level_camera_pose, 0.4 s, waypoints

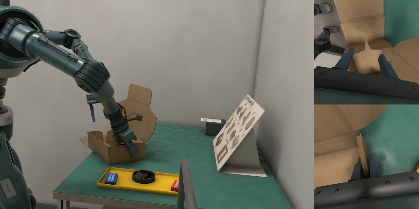R -71 452 1274, 40 88 25, 53 0 -85, 14. L -237 360 1470, 17 98 -9, 97 -15 19, 63. Base. Camera 1251, 1 19 98, 100 -6 0
R482613568540588525553500415014 L441590618517598491597485519063 B500500500

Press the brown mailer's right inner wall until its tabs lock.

R482613568540588526553501415014 L444593615505600499590496543089
